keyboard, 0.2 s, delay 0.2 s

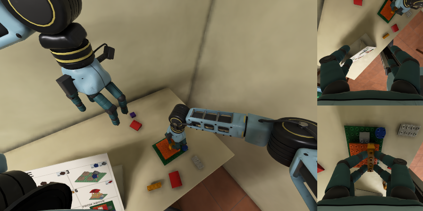R 81 609 290, 1 100 0, 58 -1 -82, 10, tips 19 -11 130, 19 15 130, -19 14 130, -19 -12 130. L -143 254 213, 0 100 0, 92 0 -40, 89, tips 19 53 131, 19 -52 131, -19 -52 131, -19 52 131. Base. Head 14 49. Camera 708, 0 75 66, 100 0 0

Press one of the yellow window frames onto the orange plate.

R> a6 f4 w2 x10
